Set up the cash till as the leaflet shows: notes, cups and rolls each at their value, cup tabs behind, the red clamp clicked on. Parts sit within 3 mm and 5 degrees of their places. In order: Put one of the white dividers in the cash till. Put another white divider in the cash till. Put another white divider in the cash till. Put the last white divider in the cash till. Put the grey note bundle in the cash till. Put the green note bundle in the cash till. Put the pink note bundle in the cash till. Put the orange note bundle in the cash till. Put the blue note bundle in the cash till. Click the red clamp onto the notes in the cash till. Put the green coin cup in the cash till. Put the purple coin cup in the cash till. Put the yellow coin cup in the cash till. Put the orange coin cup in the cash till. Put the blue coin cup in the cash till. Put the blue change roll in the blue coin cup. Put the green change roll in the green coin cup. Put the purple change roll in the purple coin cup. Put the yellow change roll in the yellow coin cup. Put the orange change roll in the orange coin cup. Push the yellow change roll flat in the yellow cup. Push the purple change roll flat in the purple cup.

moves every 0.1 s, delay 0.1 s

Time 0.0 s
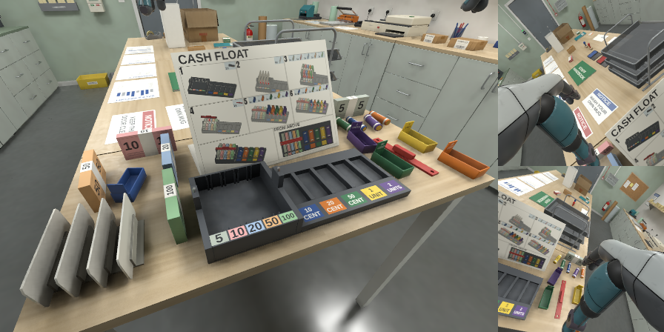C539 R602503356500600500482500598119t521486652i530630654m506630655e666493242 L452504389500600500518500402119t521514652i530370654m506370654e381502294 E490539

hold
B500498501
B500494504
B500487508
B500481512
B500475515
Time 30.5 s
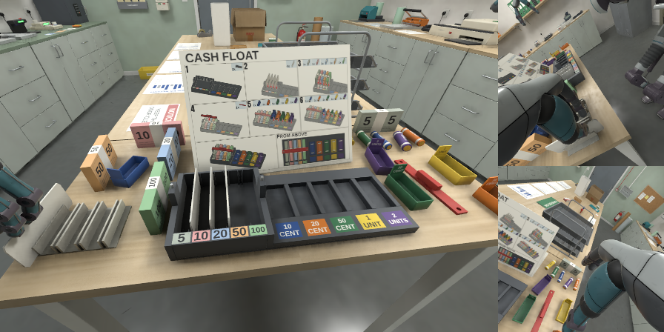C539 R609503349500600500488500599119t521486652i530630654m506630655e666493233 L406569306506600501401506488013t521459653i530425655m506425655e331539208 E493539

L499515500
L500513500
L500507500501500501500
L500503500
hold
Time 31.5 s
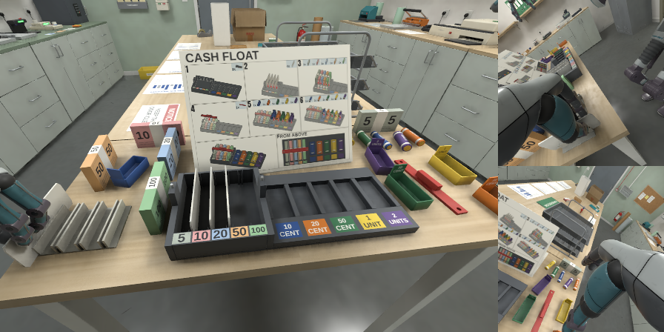C539 R609503349500600500488500599119t521486652i530630654m506630655e666493233 L406575306505600501401505488008t521457654i530429655m506430655e331539207 E493539

Lt500493499i500506499m500505499
Lt500495499i500503499m500501499
Lt500494498i500503499m500502499
Lt501489496i499506498m500504498
L500499500t501486495i499509496m500506497
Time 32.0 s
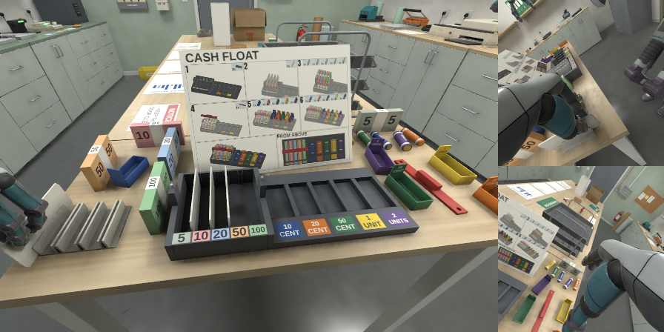C539 R609503349500600500488500599119t521486652i530630654m506630655e666493233 L406575306505600501401505488000t521453653i530433655m506433655e331539207 E493539

L500495500
L500490500m501506497
L500483500i500509497
L501476500
L506471501
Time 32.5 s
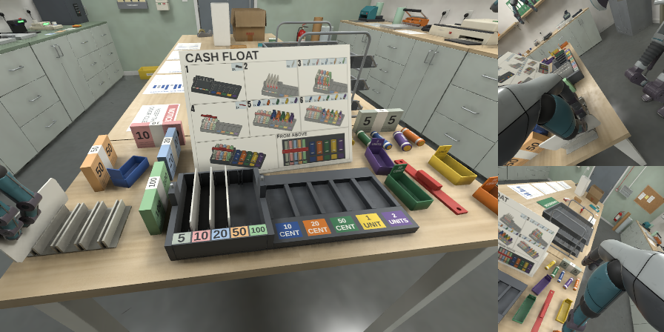C539 R609503349500600500488500599119t521486652i530630654m506630655e666493233 L406570306505600501401505488000t521452653i530434654m506433655e331539208 E493539

L514470502e500499518
L526472504
L538475506
L549478508
L555479509
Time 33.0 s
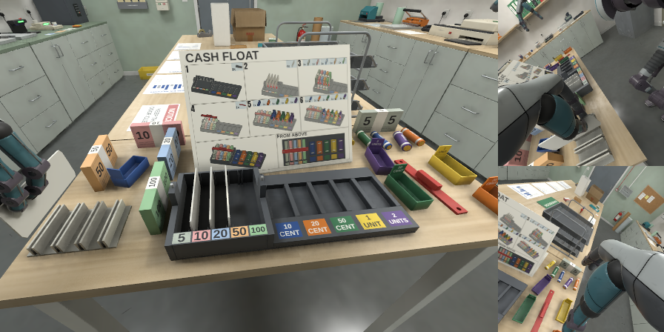C539 R609502349500600500488500599119t521486652i530630654m506630655e666493233 L419555308504600501401504488000t521452653i530434654m506433655e331540220 E493539

L558480509500500499500
L558480508e517498558
L558481508e519493556
L558483508
L559488508
